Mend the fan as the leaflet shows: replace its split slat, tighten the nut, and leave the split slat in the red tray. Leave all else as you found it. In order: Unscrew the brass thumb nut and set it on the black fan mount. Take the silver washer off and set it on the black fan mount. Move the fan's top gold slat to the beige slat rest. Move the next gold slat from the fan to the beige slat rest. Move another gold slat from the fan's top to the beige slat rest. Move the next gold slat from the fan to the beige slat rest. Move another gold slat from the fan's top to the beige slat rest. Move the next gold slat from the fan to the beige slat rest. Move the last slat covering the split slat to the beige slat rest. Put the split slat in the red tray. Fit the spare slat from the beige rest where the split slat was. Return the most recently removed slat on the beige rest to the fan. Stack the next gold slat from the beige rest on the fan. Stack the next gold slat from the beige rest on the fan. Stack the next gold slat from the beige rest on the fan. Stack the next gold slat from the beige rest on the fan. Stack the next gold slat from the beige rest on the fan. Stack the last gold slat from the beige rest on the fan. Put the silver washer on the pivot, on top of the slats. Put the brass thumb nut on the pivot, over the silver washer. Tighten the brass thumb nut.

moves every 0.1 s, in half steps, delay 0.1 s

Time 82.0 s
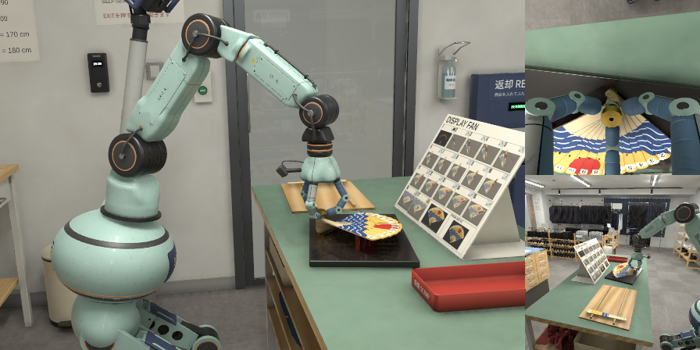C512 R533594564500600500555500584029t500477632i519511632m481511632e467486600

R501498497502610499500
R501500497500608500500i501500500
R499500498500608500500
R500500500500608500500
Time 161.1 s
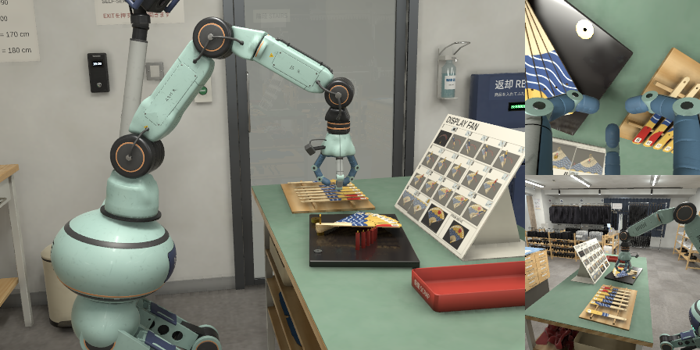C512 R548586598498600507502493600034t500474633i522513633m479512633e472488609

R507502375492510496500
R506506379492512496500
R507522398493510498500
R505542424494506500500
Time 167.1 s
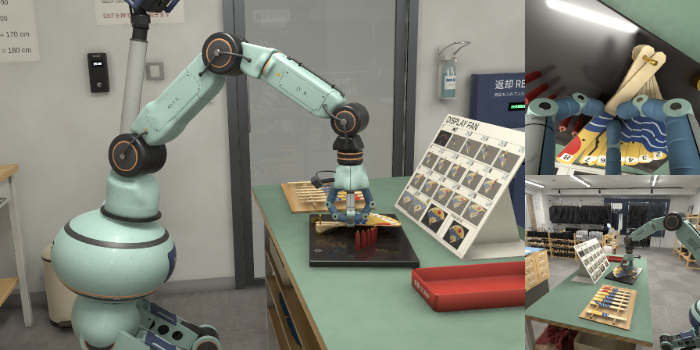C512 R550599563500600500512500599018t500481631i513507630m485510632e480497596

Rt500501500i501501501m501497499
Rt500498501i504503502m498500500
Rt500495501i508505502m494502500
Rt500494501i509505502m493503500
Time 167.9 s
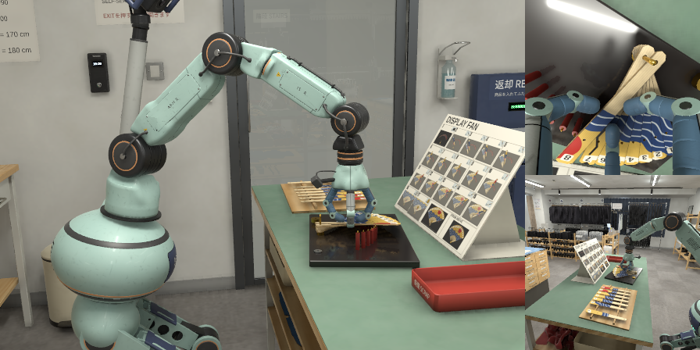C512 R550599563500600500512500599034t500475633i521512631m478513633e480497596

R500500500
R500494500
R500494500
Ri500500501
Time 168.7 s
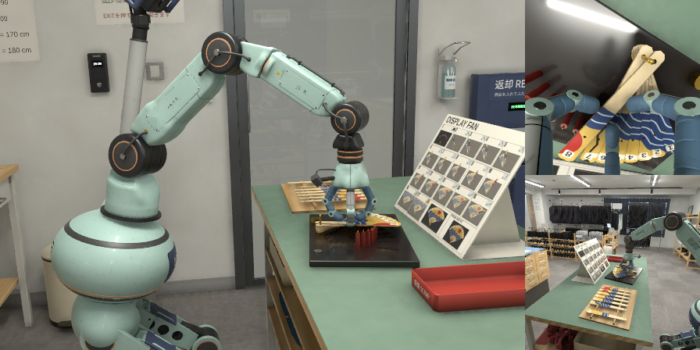C512 R550598563500600500512500599036t500474633i523513633m478513632e479497596

hold
Ri499500500
hold
hold
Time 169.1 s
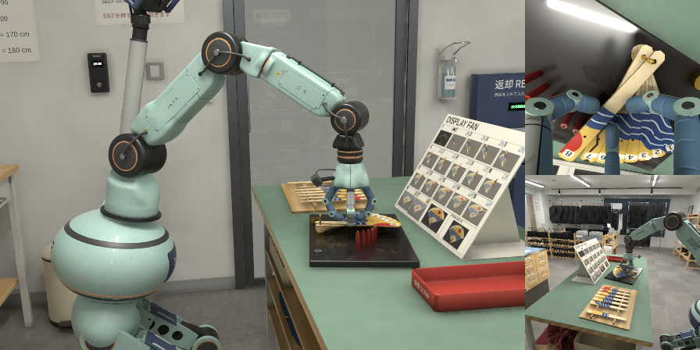C512 R550598563500600500512500599035t500474633i522513633m478513632e479497596

hold
hold
R500496500t500499500i501500500m499501500
R500492500
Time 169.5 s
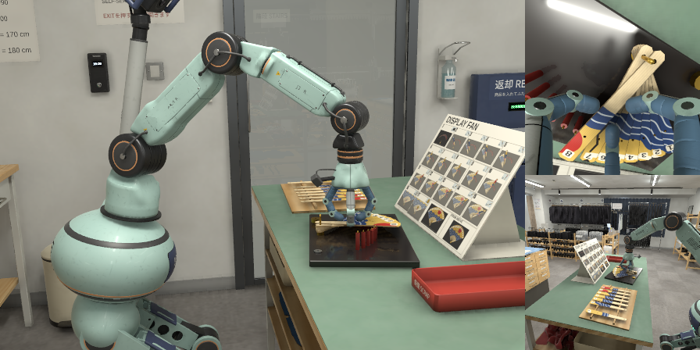C512 R550598563500600500512500599035t500474633i522513633m478513632e479497596

R504482499506504498500
R508474499514508497500
R512482498521510495500
R514496497525512493500
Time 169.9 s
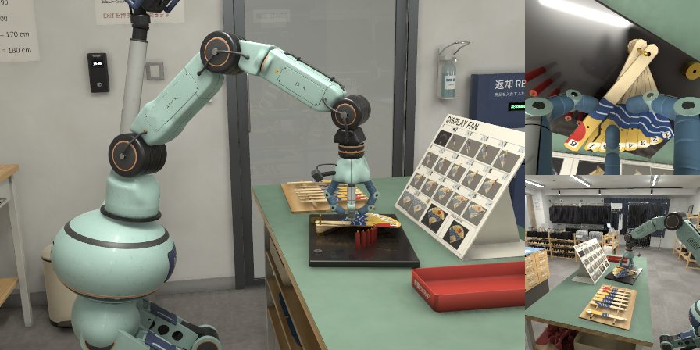C512 R552594563502600507516493598037t500474633i523513633m477513632e479497595

R514508497523512494500
R509516497517508494500
R504512499509504497500
hold
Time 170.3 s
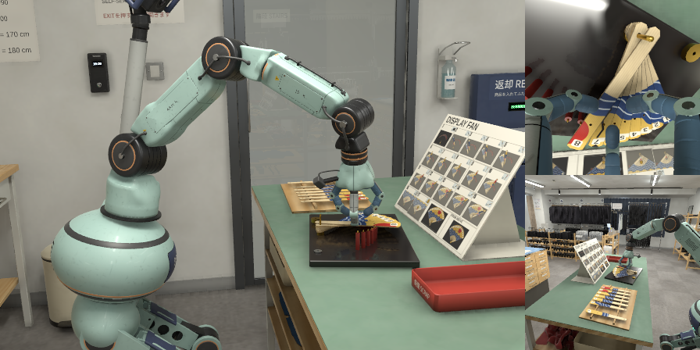C512 R554596563507598521522478595037t500474633i523513633m477513632e480500590

hold
R502506499
R502514499500502500500
R502518499
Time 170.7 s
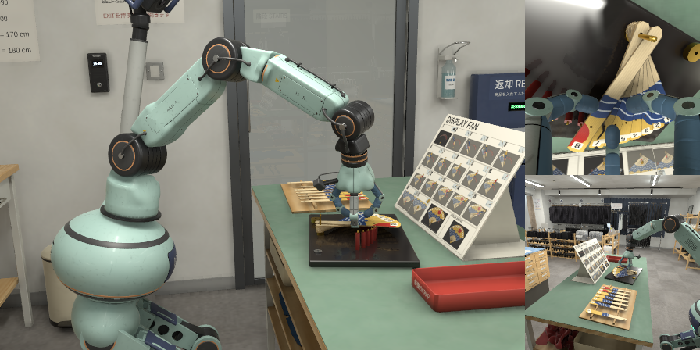C512 R554597562507597521523477595037t500474633i523513633m477513632e481501589

R500518500
hold
R500504500
hold
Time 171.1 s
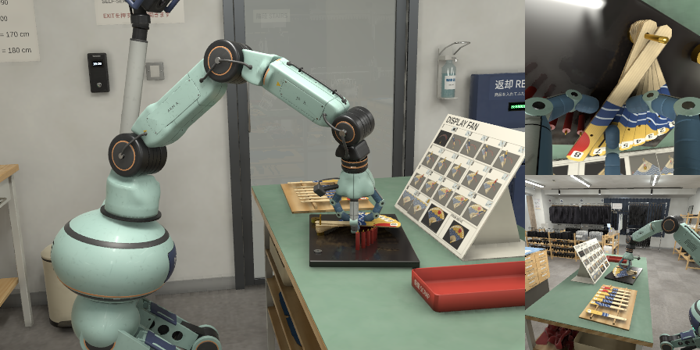C512 R554600562507597521523477595037t500474633i523513633m477513632e481502589

hold
hold
Rt500504500i497498500m503498500
Rt500505500i496498500m504498500
Rt500505500i496498500m504498500
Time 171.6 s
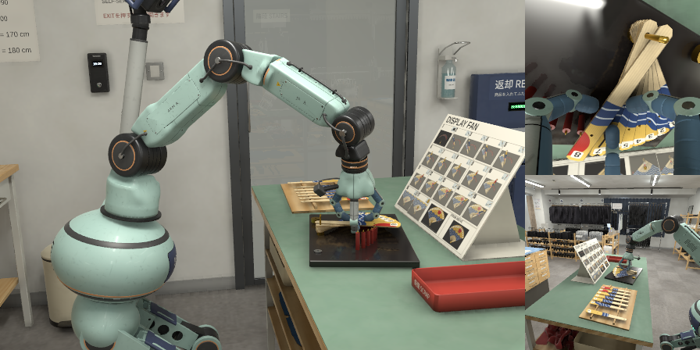C512 R554600562507597521523477595036t500474633i522513633m477513632e481502589

Rt500501500i496498500m504498500
Rt500498500i498499500m502498500
Rt500501498i498498498m502498498
Ri497498498m502498498
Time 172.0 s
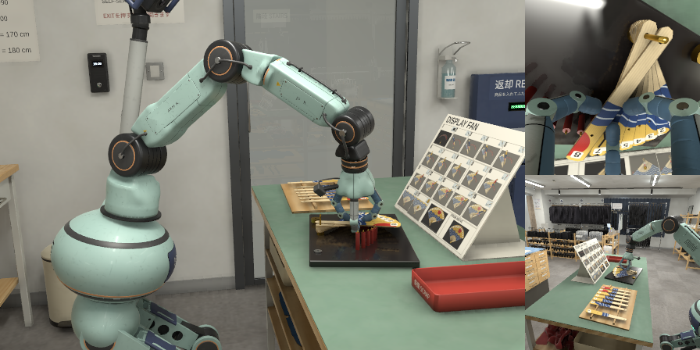C512 R554600562507597521523477595028t500477633i518511633m481511633e481502589

Rt500504499i497498498m503498498
hold
Ri498498499
hold
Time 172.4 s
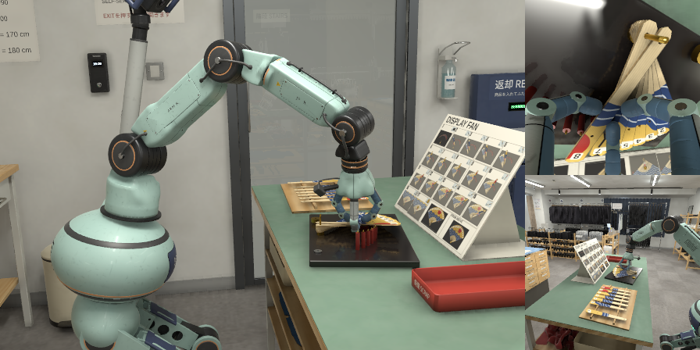C512 R554600562507597521523477595024t500478632i516511631m484511631e481502589

Rt500502499m502498499
Rt500501501i501500502m500500502
Rt500501500i500500501m500500501
Rt500501501i501501502m499500502
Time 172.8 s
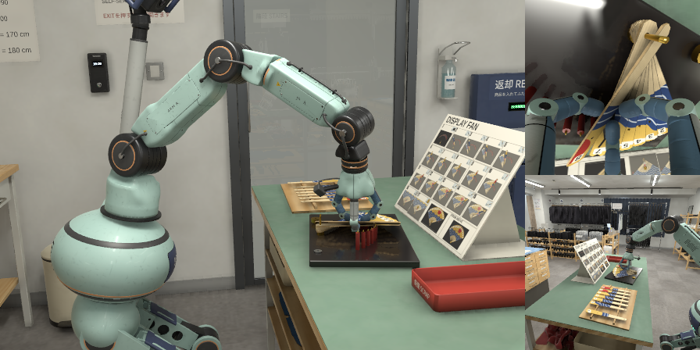C512 R554600562507597521523477595021t500481632i515509632m485509632e481502589

hold
hold
hold
hold
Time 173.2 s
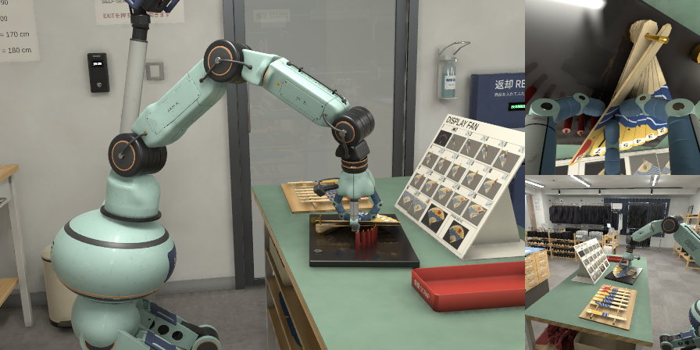C512 R554600562507597521523477595021t500482632i516509632m484509633e481502589

hold
R500500500t500492500i508504500m493504500
Ri510505500
hold
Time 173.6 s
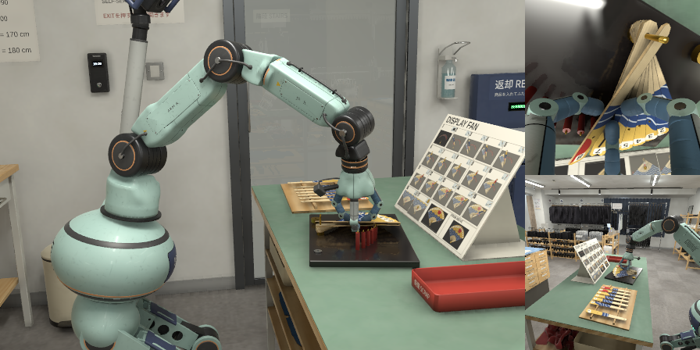C512 R554600562507597521523477595032t500476633i521512632m480512633e481502589

Ri502502500
Ri499500500
hold
R500492500
R500480500
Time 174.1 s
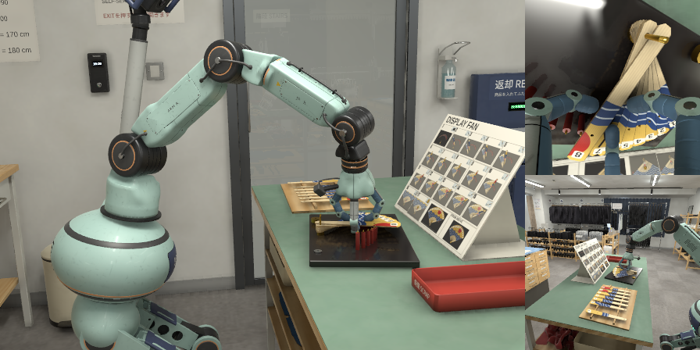C512 R554600562507597521523477595037t500474633i523514632m477513633e481502589

R498478501
hold
R500498500
hold
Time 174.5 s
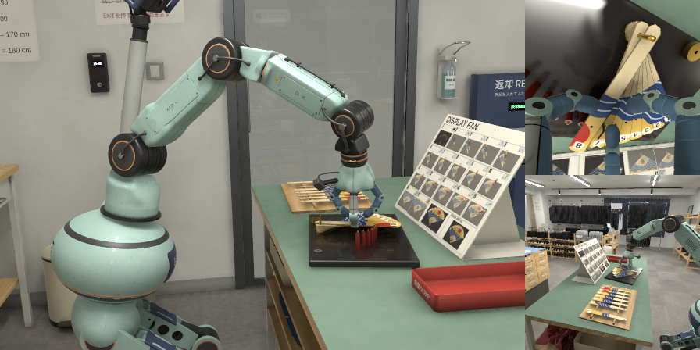C512 R554596563507597521523478595037t500474633i523513632m477513633e480501589

hold
R500506500500496500500
R500512500
R500516500500498500500
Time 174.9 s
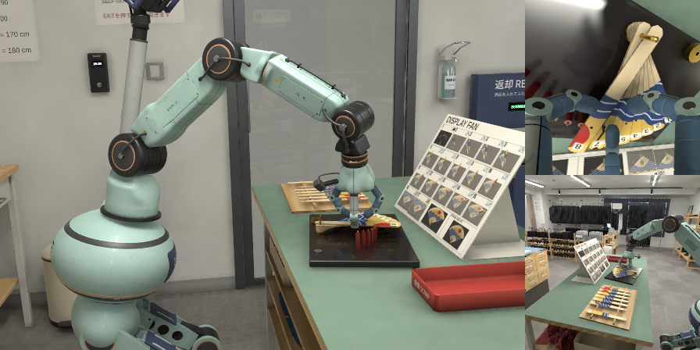C512 R554598562507597521522478595037t500474633i523513632m477513633e481501589

R500516500
hold
hold
R500500500
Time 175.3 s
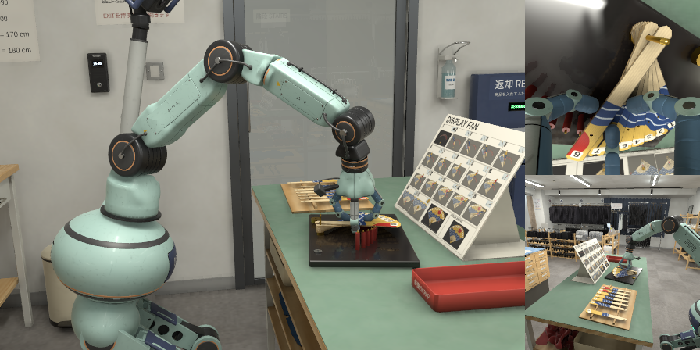C512 R554600562507597522521478595037t500474633i523513632m477513633e481502589

hold
Rt500505500i496497500m505497500
hold
Ri496498500
Rt500498500i496498500m504498500
Rt500500499i498499499m502499498
